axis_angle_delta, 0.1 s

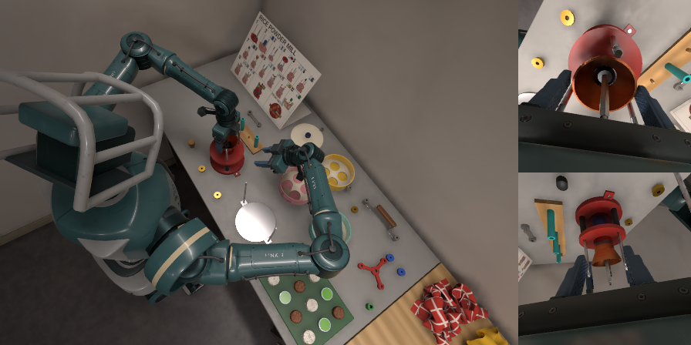R 448 -105 187, -19 68 -71, -96 -27 0, 52. L 422 46 155, -1 0 -100, 96 26 -1, 92. Base. Camera 54 -354 1020, 37 23 -90, 68 -73 9

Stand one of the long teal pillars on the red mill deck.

left position: 0.0 0.0 1.2
base: 0.0 0.0 0.0
